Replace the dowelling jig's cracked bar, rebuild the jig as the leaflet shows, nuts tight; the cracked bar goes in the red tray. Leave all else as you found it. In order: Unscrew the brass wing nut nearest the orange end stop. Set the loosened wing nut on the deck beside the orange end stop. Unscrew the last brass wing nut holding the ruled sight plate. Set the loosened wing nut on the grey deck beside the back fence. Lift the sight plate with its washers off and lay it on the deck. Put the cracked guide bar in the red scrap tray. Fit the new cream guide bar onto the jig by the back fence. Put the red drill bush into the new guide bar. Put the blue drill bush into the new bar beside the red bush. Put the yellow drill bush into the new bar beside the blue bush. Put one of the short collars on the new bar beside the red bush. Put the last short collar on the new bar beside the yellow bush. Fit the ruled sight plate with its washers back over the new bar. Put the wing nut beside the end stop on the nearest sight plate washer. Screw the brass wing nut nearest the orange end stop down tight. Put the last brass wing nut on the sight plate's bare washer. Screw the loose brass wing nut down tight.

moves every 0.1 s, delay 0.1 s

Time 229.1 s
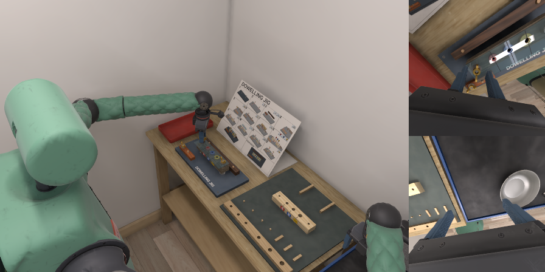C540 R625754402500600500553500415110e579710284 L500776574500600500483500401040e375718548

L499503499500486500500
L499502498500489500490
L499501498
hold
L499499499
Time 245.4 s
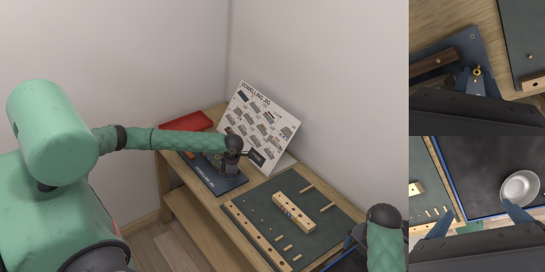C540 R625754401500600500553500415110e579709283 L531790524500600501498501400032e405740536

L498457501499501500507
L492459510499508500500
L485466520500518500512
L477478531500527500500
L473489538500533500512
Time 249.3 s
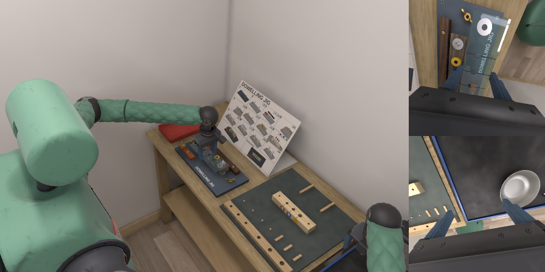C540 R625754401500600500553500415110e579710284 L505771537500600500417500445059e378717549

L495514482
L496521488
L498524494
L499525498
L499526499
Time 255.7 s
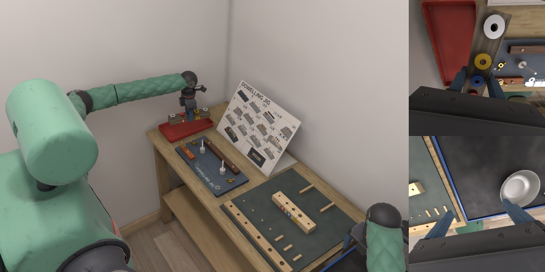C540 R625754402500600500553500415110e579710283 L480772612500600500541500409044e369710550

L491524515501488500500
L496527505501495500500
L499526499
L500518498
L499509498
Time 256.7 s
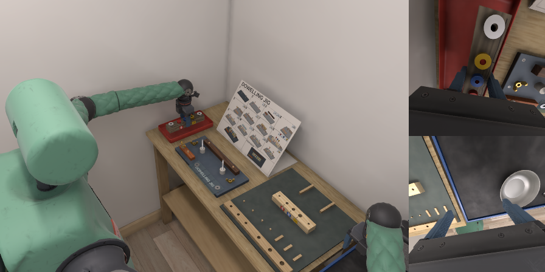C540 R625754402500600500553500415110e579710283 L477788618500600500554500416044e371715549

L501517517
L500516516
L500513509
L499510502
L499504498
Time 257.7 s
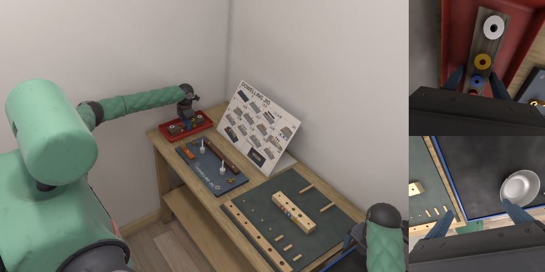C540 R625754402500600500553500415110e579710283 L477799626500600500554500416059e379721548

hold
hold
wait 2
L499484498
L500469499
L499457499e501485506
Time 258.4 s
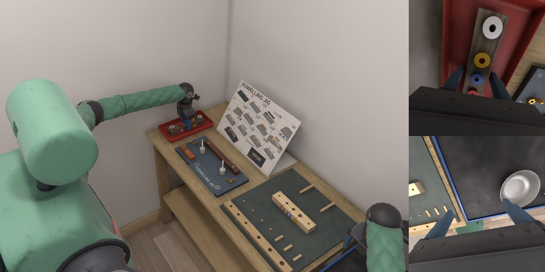C540 R625754402500600500553500415110e579710283 L477795626500600500554500416059e379720548

L500455497
L506458491501502500500
L514463481500506500500
L525475467500510500500
L535485456500514500500
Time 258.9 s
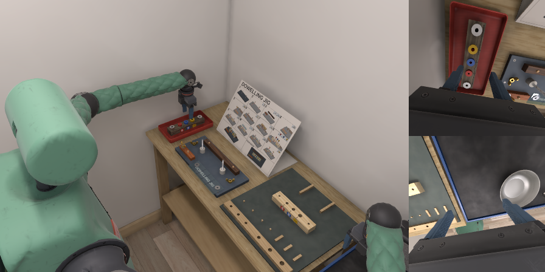C540 R625754401500600500553500415110e579710283 L481775621500600500550500413059e375712550

L540492449500516500500
L540494450500515500503
L539496451500515500500e528510498
L539496450499516500500
L539495449499516500500
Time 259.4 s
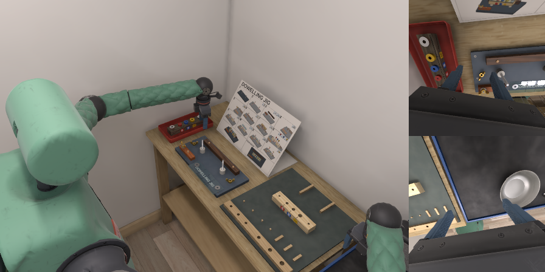C540 R625754402500600500553500415110e579709283 L504772592500600500520501402062e384716550

L539496450500515499500
L540496449500515500500
L539496450500515500500
L539495450500515500503
L539496449500516500500
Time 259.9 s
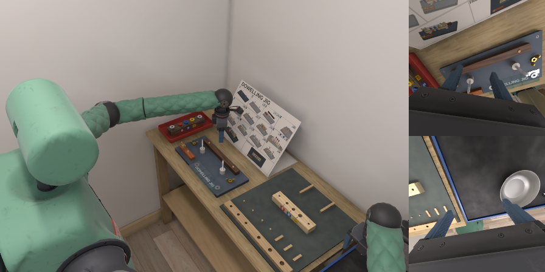C540 R625754402500600500553500415110e579709283 L524771569500600501495500400062e396721548

L539496451500516500500e544507492
L539496450499516500500
L538495451499515500500
L539496450500515499500
L538496451500515499500
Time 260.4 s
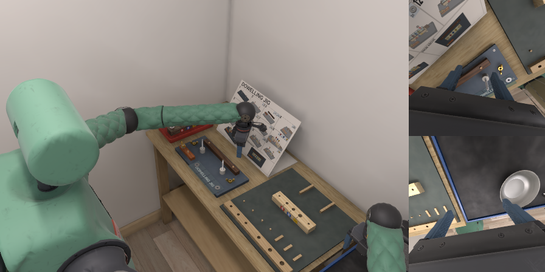C540 R625754401500600500553500415110e579709283 L545769542500600500466500406065e416725544

L538495451500515500503
L538496451500515500500
L539496451500516500500
L538497452500516500500
L539496451500516499500
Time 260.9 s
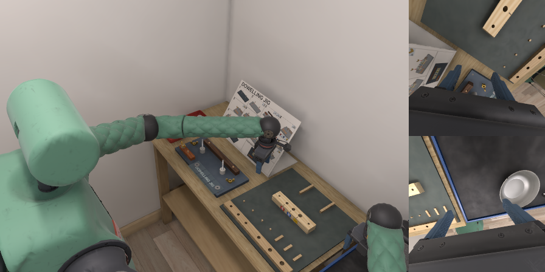C540 R625754401500600500553500415110e579709283 L568768513499600500438500421068e444728533

L538496451500515499500e550496475
L539497451500515500500
L537500454500515500503
L534506455499514499500
L523513470500510499500
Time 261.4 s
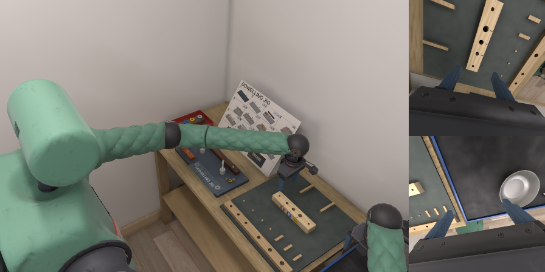C540 R625754401500600500553500415110e579709283 L589768488500600500419500441069e466726520

L511518484500505500500
L502512496
hold
L498498501500500499500
L499498500
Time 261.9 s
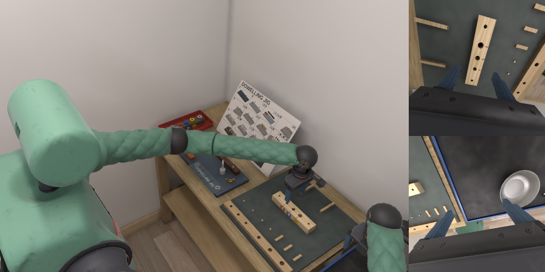C540 R625754401500600500553500415110e579709283 L592774484500600500417500445071e469728516

hold
hold
hold
hold
hold
hold
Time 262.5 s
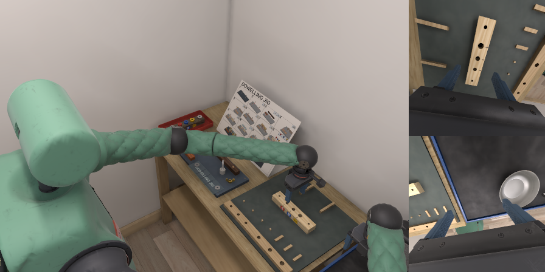C540 R625754401500600500553500415110e579709283 L592774484500600500417500445071e470728516

L498498501
L497499501
L497499501
hold
hold
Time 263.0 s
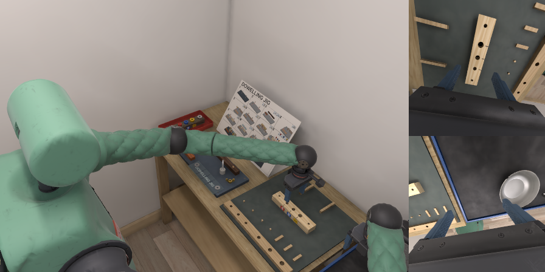C540 R625754401500600500553500415110e579709283 L592774484500600500417500445071e469728517

L502504496500500500497
L505512492500500500493
L504524493
L501532497500500500489
L499536499
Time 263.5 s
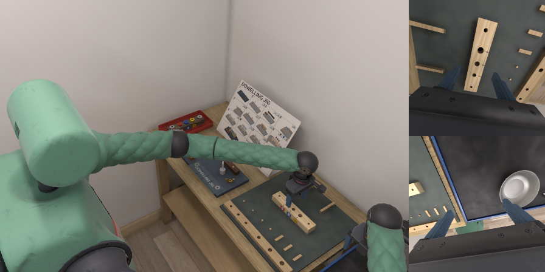C540 R625754401500600500553500415110e579709283 L594784482500600500417500445071e470731513

L498535501500500499488
L498528501
L498518501
L499510500
L499503500
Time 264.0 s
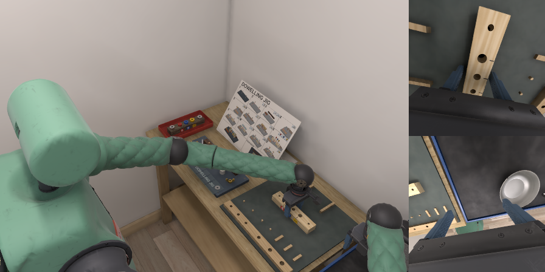C540 R625754401500600500553500415110e579709283 L594797482500600500417500445059e469736510

hold
L499498500500500500475
hold
hold
hold
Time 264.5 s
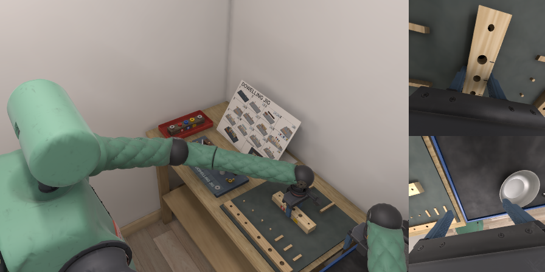C540 R625754401500600500553500415110e579709283 L594797482500600500417500445044e469736510

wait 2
L498485500e508492500
L498470500
L499459501
L498456500
L493456505
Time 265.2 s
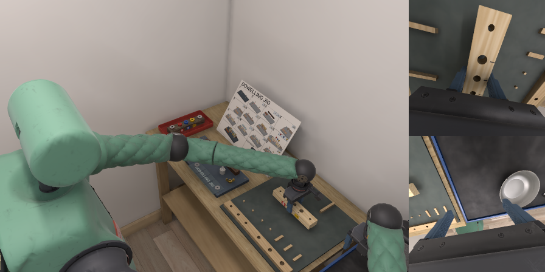C540 R625754401500600500553500415110e579709283 L594788482500600500417500445044e470732513

L486461511
L473471523
L461482534
L453490542
L452494542
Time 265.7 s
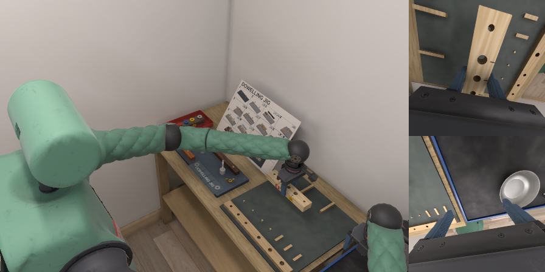C540 R625754401500600500553500415110e579709283 L581770493501600501417501445044e456727527

L452496542e458496525
L453496542e458493524
L453495541
L452496541
L453496541
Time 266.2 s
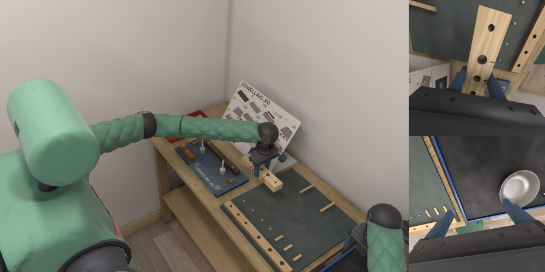C540 R625754401500600500553500415110e579709283 L556769515500600500417501445044e429724541

L453495542
L452496542
L452495542
L452495541
L453496540
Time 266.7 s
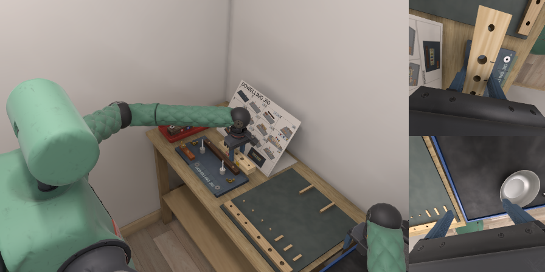C540 R625754401500600500553500415110e579709283 L534767535500600500417500445044e407719548

L454500540
L457506538e465488505
L470514526e479494502
L484519514
L494514504
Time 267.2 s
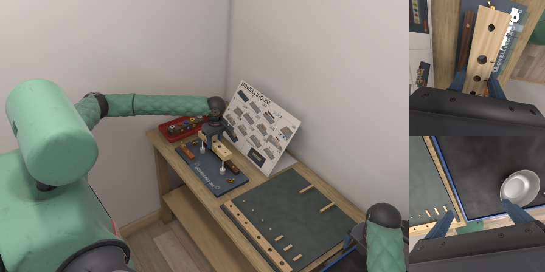C540 R625754401500600500553500415110e579709283 L512770555500600500417500445044e385712551

hold
hold
hold
hold
hold
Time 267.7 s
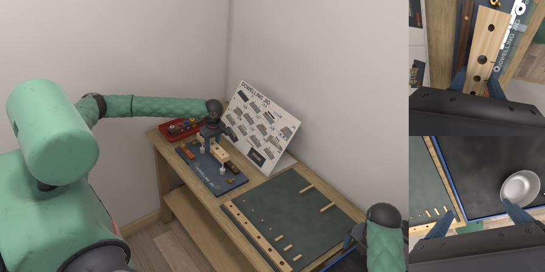C540 R625754402500600500553500415110e579709283 L511774556500600500417500445044e384713551

hold
L501498498
hold
hold
L499497498
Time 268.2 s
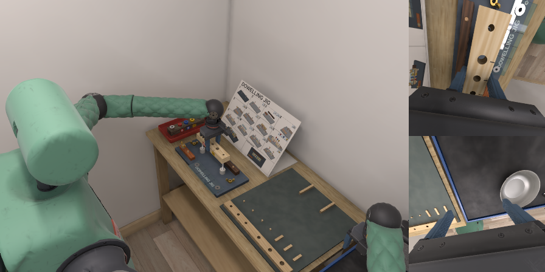C540 R625754402500600500553500415110e579709283 L511774556500600500417500445044e384713551

hold
L499498499
L499500499
L499502499
L500503499
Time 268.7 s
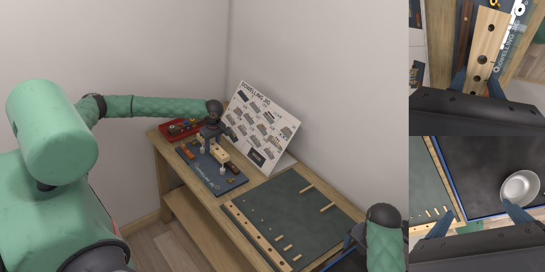C540 R625754402500600500553500415110e579709283 L511775556500600500417500445044e384713551

L500503499
L499504499
L499503499
hold
hold
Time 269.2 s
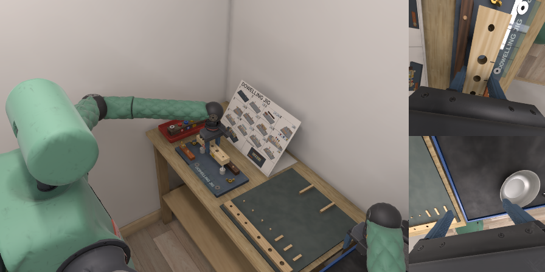C540 R625754402500600500553500415110e579709283 L511777556500600500417500445044e384714551

L500507499
L500517499
L499522499
L499520499
L500516498
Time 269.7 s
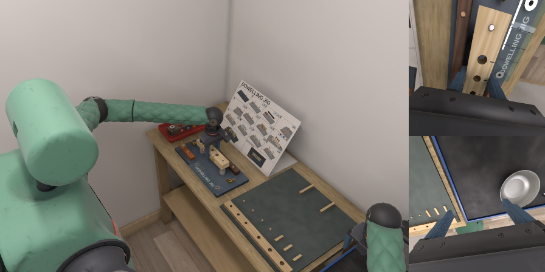C540 R625754402500600500553500415110e579709283 L511786556500600500417500445044e384717549

L499512498
L499505499
L500501499500500500515
hold
hold
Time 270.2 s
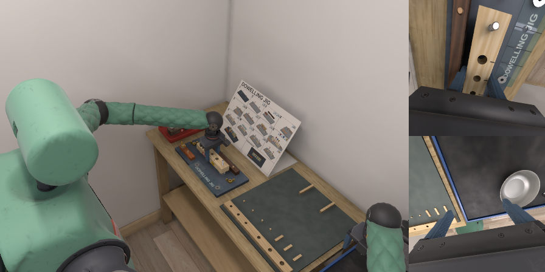C540 R625754401500600500553500415110e579709283 L511790556500600500417500445045e385719549

hold
hold
hold
L499483499
L498468501
L494461508
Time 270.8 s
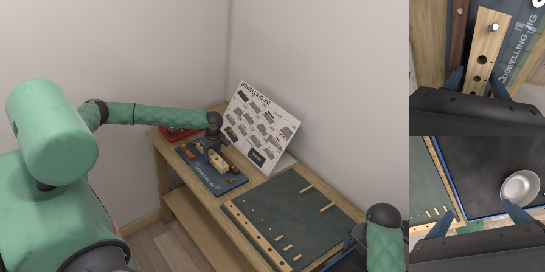C540 R625754402500600500553500415110e579709283 L511788556500600500417500445059e385718549

L487466516
L477475533
L469487546
L465496553500497500500e483486503
L465501552500492500494
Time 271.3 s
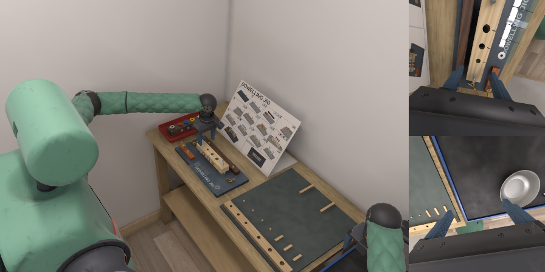C540 R625754401500600500553500415110e579709284 L502773569500600500417500445059e376709552

L465505552500484500500
L465509552500477500488
L466511551501473500500
L466511551501471500495
L465511550501470500500
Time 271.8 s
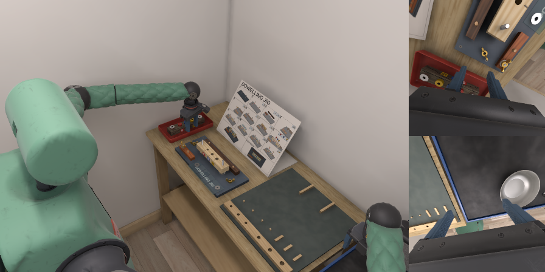C540 R625754402500600500553500415110e579710283 L482778601500600500442500418041e366704551

L467512547500471500500e506504500
L475513536500478500500
L484513523501486500500
L492509510
L498501502501498500500
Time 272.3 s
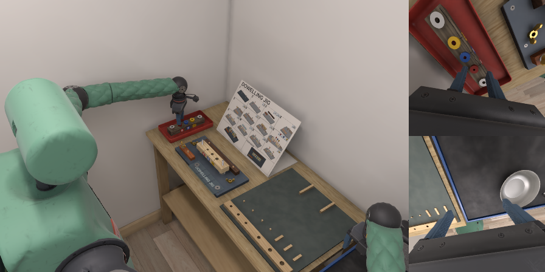C540 R625754402500600500553500415110e579709283 L470786620500600499478499402042e365705551

hold
hold
L500505498500501500493
L500511499
L500512499
